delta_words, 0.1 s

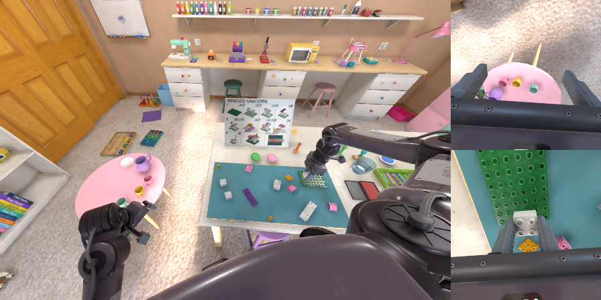R 427 665 426, 0 100 -1, -12 -1 -99, 30. L -303 573 167, -7 96 27, -54 18 -82, 110. Base. Head -22 48. Camera 731, 0 74 67, 100 0 0

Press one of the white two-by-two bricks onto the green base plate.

R right 16 down 14 away 2 ccw 3 close 30 L right 0 B500500500 E500500
